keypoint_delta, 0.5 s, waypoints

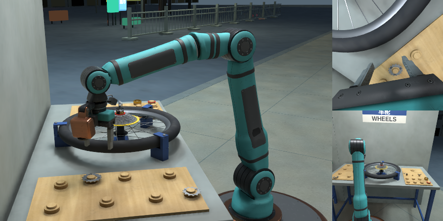R -230 493 1261, 0 100 1, 95 0 -32, 78. Camera 601, 0 28 96, 100 0 0

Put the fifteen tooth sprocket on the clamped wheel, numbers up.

R489551414502500504497500491
